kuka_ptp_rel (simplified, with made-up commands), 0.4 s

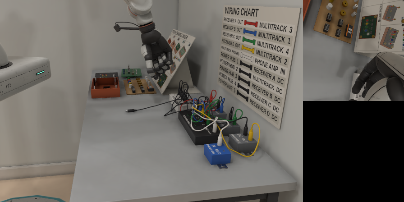R joints -41 35 100 -19 30 -44, 541 356 121, 22 -48 -85, 20 87 -45, 4, tips 24 48 155, 25 86 157, 9 61 105, -14 58 93, -30 56 84. Torso joints 589. Base. Camera 754 -726 422, -20 92 -34, 98 21 0

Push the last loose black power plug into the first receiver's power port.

PTP_REL {A1 7.71, A2 7.65, A3 -10.96, A4 17.45, A5 24.43, A6 -37.22}
GRIP(4.2)
